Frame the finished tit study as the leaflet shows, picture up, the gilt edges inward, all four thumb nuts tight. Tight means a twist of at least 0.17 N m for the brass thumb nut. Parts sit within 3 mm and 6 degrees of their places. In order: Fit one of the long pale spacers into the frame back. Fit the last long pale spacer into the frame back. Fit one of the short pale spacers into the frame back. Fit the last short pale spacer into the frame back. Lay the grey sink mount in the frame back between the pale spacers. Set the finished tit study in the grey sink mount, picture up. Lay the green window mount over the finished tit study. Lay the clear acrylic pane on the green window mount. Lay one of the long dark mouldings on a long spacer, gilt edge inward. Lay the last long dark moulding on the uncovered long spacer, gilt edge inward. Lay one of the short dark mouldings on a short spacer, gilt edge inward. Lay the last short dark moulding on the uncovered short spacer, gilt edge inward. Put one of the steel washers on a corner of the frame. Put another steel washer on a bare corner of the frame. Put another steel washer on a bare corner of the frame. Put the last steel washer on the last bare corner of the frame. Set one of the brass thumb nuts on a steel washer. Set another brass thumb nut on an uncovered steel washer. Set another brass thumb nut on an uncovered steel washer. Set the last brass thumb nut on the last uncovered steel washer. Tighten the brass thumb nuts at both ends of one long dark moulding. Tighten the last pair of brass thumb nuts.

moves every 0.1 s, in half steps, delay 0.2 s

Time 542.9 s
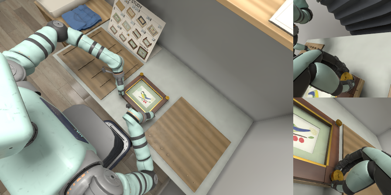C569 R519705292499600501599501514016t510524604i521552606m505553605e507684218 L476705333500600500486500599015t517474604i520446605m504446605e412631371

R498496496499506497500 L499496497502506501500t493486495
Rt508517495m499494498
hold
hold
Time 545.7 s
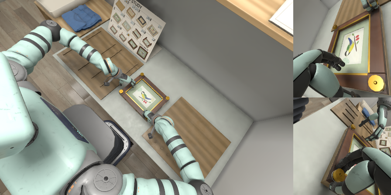C569 R519705291501600500433500574027t512519604i520559605m506559605e554627213 L488701344499600499402499480062t513498605i520424605m506424606e401635372

L517500514503410499500e547552469
L514506512503432499500e542538473
L507514507503464499500
L502520504503486499500
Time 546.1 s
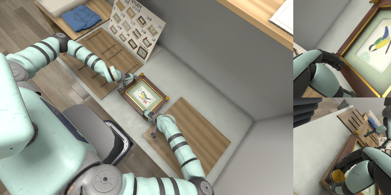C569 R519705291500600500432500573027t512519604i520559605m506559605e554627214 L491701346500600499426499433062t513498605i520424605m506424606e408645367

L499520502
L498516499
Rt500501500m500499500 L498514499
R498496499500496500500t500506500i500494500m500495500 L497510498m500499500
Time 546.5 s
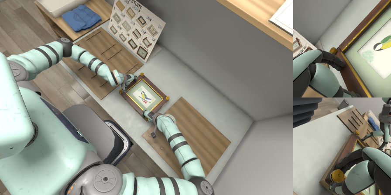C569 R519705291500600500432500573027t512519604i520559605m506559605e554627214 L492706347500600500430500429062t513498605i520424605m506424605e409649365

R498498499500488500500t500510500i500490500m500495500
R499498502500488500500t500505500i500495500m500495500
Rt501500500i500499500m500498500
Rt501513496i498494498m500493497 Lm500499501
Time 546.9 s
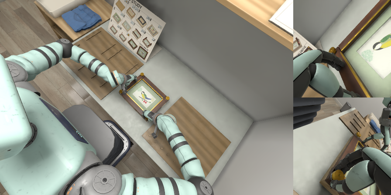C569 R519705291500600500427500569019t513523605i521554606m506556606e553628214 L492706347500600500430500429061t513498605i520424605m505424605e409649364

Rt502526489i498487495m499487494
Rt503533484i497483493m499484492
Rm499484492
R500496500500506500500t502531485i497483494m499483492
R502496501500528500500 Lt500501499
R502498501498550499500i497483493 Lm501498501
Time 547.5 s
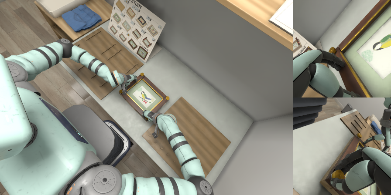C569 R519705291500600500431500572015t514527604i520553605m504555605e553628214 L492706347500600500430500429061t513498605i520424605m505424605e409649364

R500498500500560500500
R502496501500562500500
R502496501500564500500 Lt499501500m500499502
R503498502500564500500
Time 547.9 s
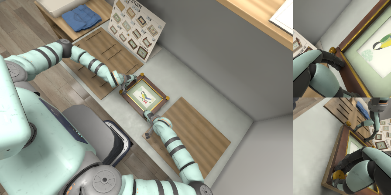C569 R519705291500600499462501593014t509527604i520551605m504555605e553629209 L491706347501600501430501429062t513498604i520424605m506423605e409649364

R503498502501564498500 Lt499501501
R502496501501564498500t509531485i498486494m500481491 Lt499500501
R502496501501564498500 L497510501
R503496499501558498500 Lm500498501
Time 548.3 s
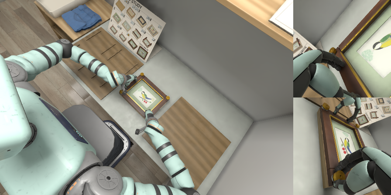C569 R519705291499600499509501600014t507527604i520551604m504556606e548641204 L492706347501600501430501429062t513498605i520424605m506424605e409649364

R501496498501534498500 Lm500497501
hold
Rt511531485m500480491 Lt498499500
R501496498500502500500
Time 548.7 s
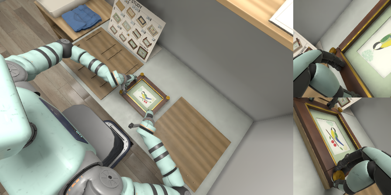C569 R519705291500600500535500594014t508527604i521550604m504556606e544649203 L492706347501600501430501429062t513499605i520424605m506424605e409649364

Lm499496501
hold
Rt508523491i497490496m500485494
R504496498497498501500t502507498i499497499m500495498 Lt498499499
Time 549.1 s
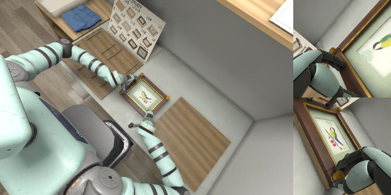C569 R519705291500600501536499593014t509527604i521550604m505556606e544649203 L492706347501600501430501429062t513498605i520424605m505424605e410649364

R506496499497494501500t499499500i500501500m499500500 Lm500496501
R506496499498488499500t499499500i500501500m499501500
R504498498500482500500t499499500i500501500m499502500 Lm500496501
R501498498500474500500t499498500i500501500m500503500
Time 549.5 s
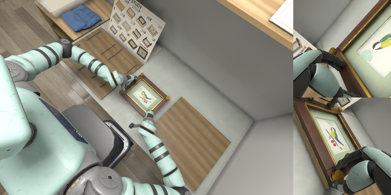C569 R520705291500600500532500595019t509524604i522553605m505558606e545647203 L492706347501600501430501429062t512498604i520424605m505424605e409649364

R500498500500466500500t500494500i499504500m500505500
R499500502499464502500t502494500i499504500m501502500 Lm500496501
R497498501499466502500t504504500i497500500m501494499
R497496501499472502500i498500500m501487499 Lt499499501
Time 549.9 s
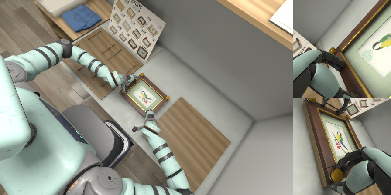C569 R520705291501600500510500600027t509520604i522557605m505562606e547641203 L492706347501600501430501429062t512498604i520424605m505423605e409649364

R497498501499480502500t502506500m500494499 Lt500499501
R500498500500488500500t501502500m500500499
Rt501513496i499493498m499493496 Lm500495501
Rt502525490i499487496m499487494
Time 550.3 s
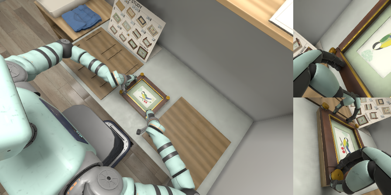C569 R520705291500600500494500600020t513524605i520557605m505556605e549637204 L492706347501600501430501429062t512498605i520424605m505424605e410649364

Rt504532484i498483494m499482492
Rt504530485 Lt500499500
Lm501495501
R495496504t505529486i498484495
Lt501499500
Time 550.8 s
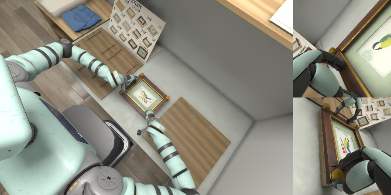C569 R520705291500600500493500600015t511527603i520556605m505554605e549637204 L492706347500600501430501429062t512498605i520424605m505424605e409649364

hold
hold
R495498504500516500500
R495498504500530500500
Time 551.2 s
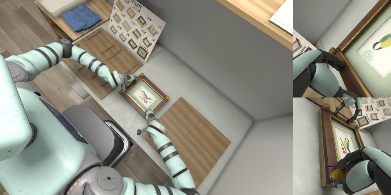C569 R520705291500600500495500600015t511527604i521554605m505554605e549637204 L492706347500600501430501429062t512498604i520424605m505424605e409649364

R497498505500534500500t507531485 Lm501494501
R497498505500536500500 Lm501494502
R498496503500536500500
R498496503500536500500t512531485
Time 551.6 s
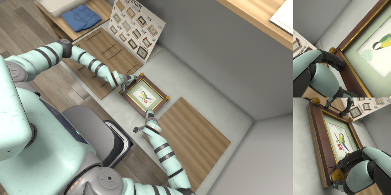C569 R520705291500600500521500598014t506526603i521552605m505554605e546644203 L492706347500600501430501429062t512498604i520424605m506423605e409649364

R498498503500536500500 Lt501499500
R498496503500536500500 Lm500494501
R498496503500536500500t515531484m500486493
R498496503501536498500i496486494
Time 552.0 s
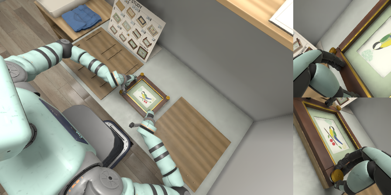C569 R520705291499600500545500589013t505527603i522552605m505553604e543651204 L492706347501600501430502429062t512498604i520424605m505423606e409649364

R498496503499522497500
R498496503498508499500
Rt517531484m499485493
R498496503500502500500 Lt502499501
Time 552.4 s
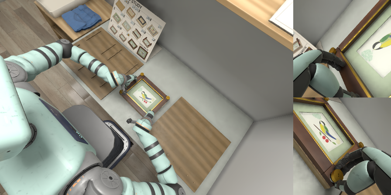C569 R520705291500600500556500583013t505528603i522552605m505553604e540656205 L492706347501600501430502429062t512498604i520424605m505423606e409649364

R498496503500504500500
R498496503500514500500t518531484i495485494
R497496505500524500500 Lt502500500
R497496505500528500500t519531483i495484493 Lm501494500
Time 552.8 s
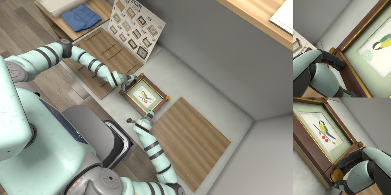C569 R520705291500600500561500579013t506527603i521553605m505553604e539657206 L492706347501600501430501429061t512497605i520424605m505423606e409649364

R497496505500528500500e483526518
R497496505500518500500
hold
Rt508532483i498485494m500486493 Lt502500500
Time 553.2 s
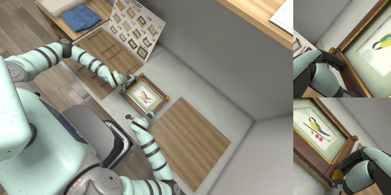C569 R520705292500600500572500569015t517526604i519553605m504553605e536662208 L492706347500600501430501429062t513498605i520424605m506423605e409649364

hold
R499496502500504500500t506531484
R499498502498516499500
R501498503498526499500
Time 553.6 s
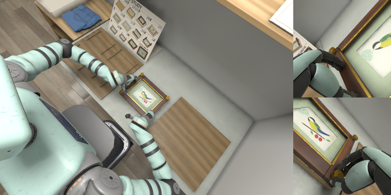C569 R520705292500600500573500569014t517526604i519554605m503553605e536662208 L492706347500600501430501429062t513498605i520424605m506423605e409649364

R501496503500532500500t505531484m502486494
R499496502500532500500 Lm500495501
R499498502501520498500 Lt502501500
Lm499495501
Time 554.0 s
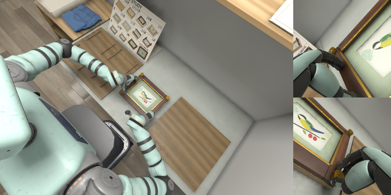C569 R520705292499600500586501551015t515526604i519554605m504554605e530669211 L492706347500600501430501429062t513498604i520424605m506423605e409649364

hold
Rt506531485m500484492 Lm499495502
R502498501500504500500
R502498501499516502500
R502498501499530502500 Lt501500500
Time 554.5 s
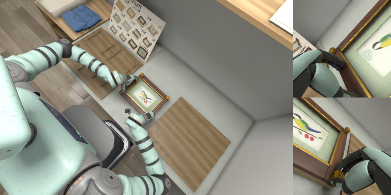C569 R520705292500600500587500550015t514526604i520554605m505554605e529670212 L492706347501600501430501429062t513498604i520424605m505423605e409649364

R502498501498536499500e452538521
R501498498499534497500
R501498498500520500500 L497510501
R500498500500508500500
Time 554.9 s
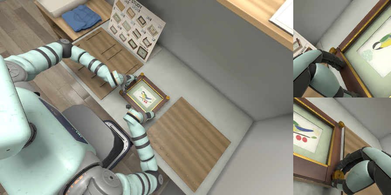C569 R520705292500600500596500527016t511526604i519554604m505554605e519677215 L492706347501600501430502429062t514498604i520424605m506423606e409649364

hold
R500498500 Lt500500501
Rt507525490i499489496m499488495
Rt502509498i500496499m500496499 Lm500494500
R500496500t500499500i500501500m500501500 Lt500500499
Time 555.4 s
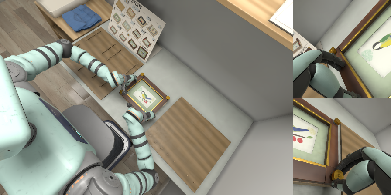C569 R520705292500600500597500526016t511525604i519554605m506554605e518678216 L492706347501600501430501429062t513498605i520424605m505423606e409649364

Rt500499500m500501500 Lt500497500i500503500m500501500
R499494502t501499500i499502500m500502500 Lt500489500i500507500m500507499
R499484502t501499500i499502500m500502500 Lt500482500i499509501m500510500
R502476504500498500500t501498500i500503500m500503500 L497506501t500486500i500504500m500507500
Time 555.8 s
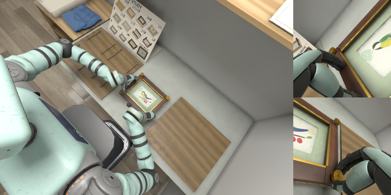C569 R520704292500600500597500526021t510522604i519556605m506556605e517678216 L492706347500600500430501429061t513498605i520427605m505423605e409649364

R515478517500482500500t501490500i500509501m500508500 L497494501t500490500i500501500m500501500
R528486533500466500500t501486500i501515501m500513500 L498480499t500490499i500507499m500504499
R537494541500456500500t501483500i501519501m500517500e592428506 L501468496t501481496i499514498m500512498
R541498544502452501500t501487500i501514500e584424503 L494464491500496500500t502470491i499521497m499519496
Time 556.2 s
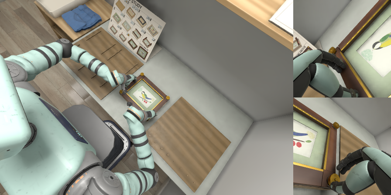C569 R522701295500600499594500534032t511517605i519562605m506562605e524674218 L491705347500600500430500429046t513488605i520429605m505430605e409648365

R542500542502452501500i500506500e567432501 L478476476500490500500t499502500i500500501m500499501
R538500540502454501500i500500499 L463488461502484501500t499508503i501498502m500498503e498512492
R524508525502470501500 L458496458500480500500i501496501m501498502e499522487
R511516509 L458498458500480500500m500503501e497528483
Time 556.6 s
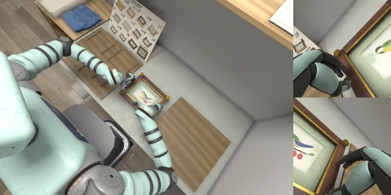C569 R532702305500600499574501568062t512502605i520577606m506576605e539660219 L488700342500600500435500424024t513476603i520440605m505438605e409649365

R502520501 L458500458502480501500i500501500m500502500e497534479
R498516499 L462498460502480501500e498532477
R498516499 L476498475e500522486
R498512499
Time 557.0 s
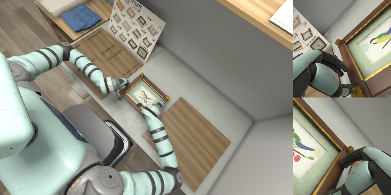C569 R534705307500600499571501571062t512502605i520576605m506576605e539659218 L480699335500600500446500416027t513480605i520441605m505441605e408655361

R498512499 L498500499
hold
Ri500501500m500501501
Rt501501500
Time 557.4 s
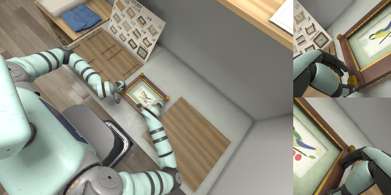C569 R534706307500600500571500571062t512501604i520576605m505576604e539660218 L478700333500600501448500414027t513480605i520441605m505441605e408656360

Rm500502501
Rt501502500
hold
Ri501501500 L501500503
Rm500503502
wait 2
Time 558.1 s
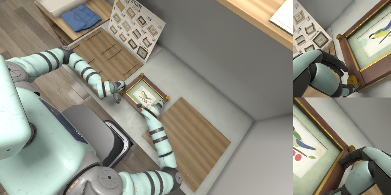C569 R534706307500600500570499571063t512501604i520577605m505576605e539660218 L478700333500600501448500414027t513480605i520441605m505441605e408656360

Rt502503501 L498510499498498499500
L498522496
Ri499500500m500504502 L499522497
R498512496499500502500 L500514500
Rm501504502
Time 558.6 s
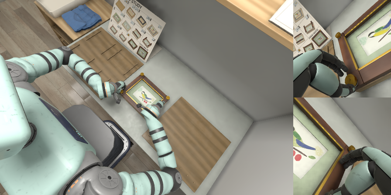C569 R534706307501600500570499571062t512501605i521577605m505576605e539660218 L478703332500600500449500414027t513480605i520441605m505441605e407658359

Rt502503500 L500500500
Rm501504501
Rt502503500 Lt500494500i500506500m500505500
hold
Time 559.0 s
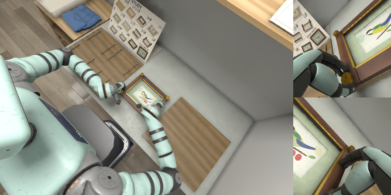C569 R534706307501600501570499571062t513502605i520577605m506576605e539660218 L478705333500600500449500414027t513480605i520441605m505441605e407658359

Rm500504501 L500498500t500494500i500506500m500505500
Lt500500499i500501500
Lt501486496i499507498m500506498
Lt503474489i498513495m499511494
Lt504465484i497518493m499516492
Rt502502500 Lt504467484
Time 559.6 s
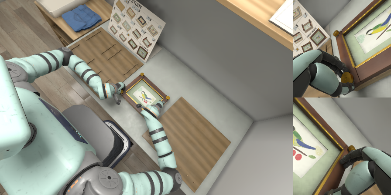C569 R534706307501600501570499571062t513502604i520577605m505577605e539660218 L478705333500600500449500414017t513475604i520446605m505446605e407658359

hold
Lt502474489i498514495m500511495
Lt502477491i498512496m501510496
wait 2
R500512500 L502498501500524500500t502475489i497513495
L502498501500546500500t501476491i497512496
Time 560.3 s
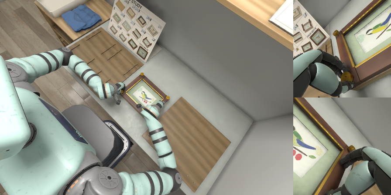C569 R534706307501600501570499571062t513502604i520577605m505577605e539660218 L477705333500600500449500414016t514475604i521447605m505446605e407658359

Rt503502501 L501498503500554500500t501473489i497514495m499512495e482446538
L500498500499556502500t501470486i498515494m499513494
L502498501499558502500t500468484i498517493m499514493
Rm500505501 L502496501500558500500
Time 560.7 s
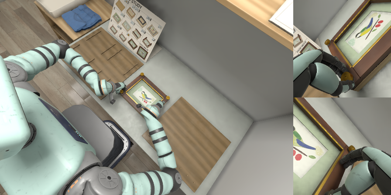C569 R534706307501600501570499571062t512502605i520577605m505576605e539660218 L477705333500600500421500438015t517474604i520446605m505447605e403648366

L500496500500558500500t498468484m500513494
L500498500498558499500t497469484e487448523
L502496501498558499500
L500496500500556500500t496469485
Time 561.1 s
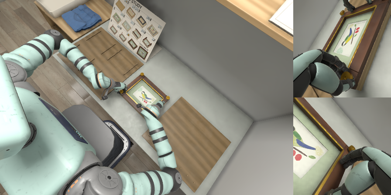C569 R534706307501600500570499571062t512502605i520577605m505576605e539660218 L477705333500600500403500477014t518473604i521447605m504447604e399638371

Rt503503500m501506501 L501496498500556500500
L503496499497554501500t495469485
L502496501497534501500
hold
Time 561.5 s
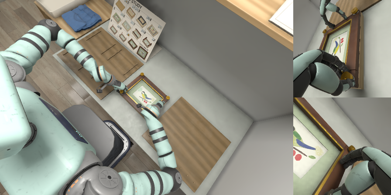C569 R534706307501600500570499571062t512502604i520577605m505576605e539660218 L478705333500600500402500518014t518474604i521447605m505447604e401627374

L500496500500502500500t494469485
hold
Lt493469485
Rm500506501 L501496498500504500500
L501498498500514500500
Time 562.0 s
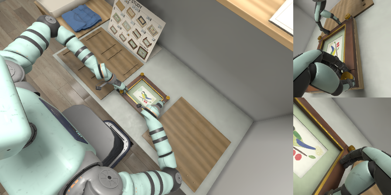C569 R534706307501600500570499571062t513502604i520577605m506576605e539660218 L478705333500600500403500523014t518474604i521446605m505447604e402626375

Rm500507501 L501498498500524500500t492469484
L500496500500530500500
L500496500499530502500
L502498501500518500500
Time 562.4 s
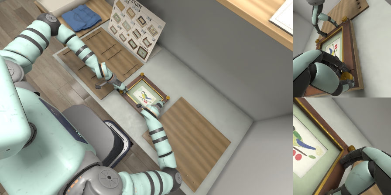C569 R534706307501600500570499571062t512502604i520577605m505576605e539660218 L477705333500600500406500534014t516474604i521447605m505447605e405620375

Rt503503501
hold
hold
R498512499499500502500 L501498498501516503500
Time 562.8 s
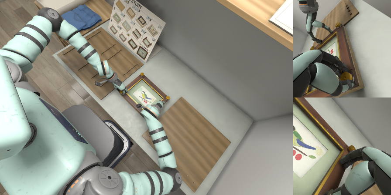C569 R534706307501600500570499571062t513502605i520577605m505577605e539660218 L477705333501600500410500544014t516474604i521447605m505447605e408617375

L501498498501530503500t492469484i497516494
Rm501506501 L503498499500532500500
L503496499500530500500
L502496501500520500500
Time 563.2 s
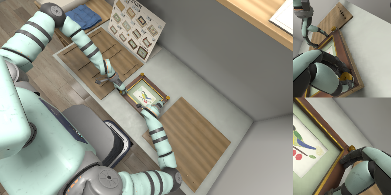C569 R534706307501600500570499571062t513503605i520577605m505577605e539660218 L477705333500600500420500559014t515474604i521447605m505447605e418607372

Rt503502500
hold
hold
Rt503501499 L503498499500516500500
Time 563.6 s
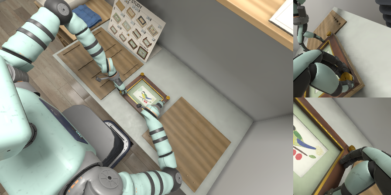C569 R534706307501600500570499571062t513503605i520577605m505577605e539660218 L477705333500600500423500564015t515474604i521447605m505447605e425601369

Rt503501500 L503498499502528501500
Rt503501500 L503498499502532501500
L503498499499532502500e548482464
L503496499499522502500
